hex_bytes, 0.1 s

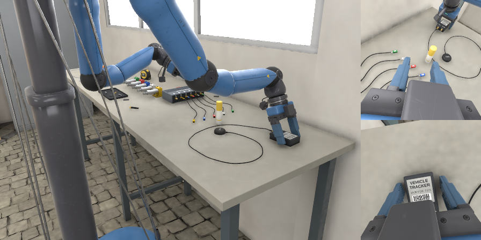R 366 458 951, 24 91 -34, -82 0 -58, 74. L 54 306 1246, 79 50 -36, -42 0 -91, 44. Base. Camera 477, -1 37 93, 100 4 0

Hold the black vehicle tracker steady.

800800800800800800367800800800800800800896800800800
